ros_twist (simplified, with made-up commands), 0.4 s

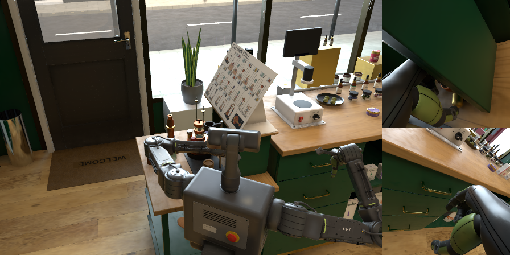R 478 -312 185, 17 3 -98, 97 18 17, 40, tips 15 9 124, 15 85 125, 6 43 74, -10 40 66, -22 40 60. L 510 139 51, 23 -4 -97, -95 22 -24, 24, tips 15 -20 124, 15 -74 125, 6 -44 74, -10 -40 66, -21 -39 59. Base. Camera -838 -277 1074, 78 38 -50, 44 -90 -1

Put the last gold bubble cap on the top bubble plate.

right_twist: {linear: {x: 0.000, y: 0.000, z: 0.000}, angular: {x: 0.00, y: 0.00, z: 0.00}}
right_gripper: {position: 0.041}
right_thumb: {thumb_x: 0.000, thumb_y: 0.000, thumb_z: 0.000}
right_index: {index_x: 0.000, index_y: 0.000, index_z: 0.000}
right_middle: {middle_x: 0.000, middle_y: 0.000, middle_z: 0.000}
right_ring: {ring_x: 0.000, ring_y: 0.000, ring_z: 0.000}
right_little: {little_x: 0.000, little_y: 0.000, little_z: 0.000}
left_twist: {linear: {x: 0.009, y: 0.003, z: -0.055}, angular: {x: 0.07, y: 0.10, z: -0.13}}
left_gripper: {position: 0.024}
left_thumb: {thumb_x: 0.000, thumb_y: 0.000, thumb_z: 0.000}
left_index: {index_x: 0.000, index_y: 0.000, index_z: 0.000}
left_middle: {middle_x: 0.000, middle_y: 0.000, middle_z: 0.000}
left_ring: {ring_x: 0.000, ring_y: 0.000, ring_z: 0.000}
left_little: {little_x: 0.000, little_y: 0.000, little_z: 0.000}
cmd_vel: {linear: {x: 0.000, y: 0.000}, angular: {z: 0.000}}
